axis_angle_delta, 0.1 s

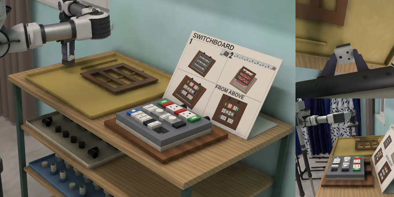R 694 194 87, 0 1 -100, -94 -33 0, 43. Base. Camera -545 -1455 818, 67 62 -41, 70 -71 5

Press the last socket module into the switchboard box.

position: -0.5 -2.3 3.6; rotation: 0.00 0.00 -1.00 1.5; gripper: 3.4
base: 0.0 0.0 0.0
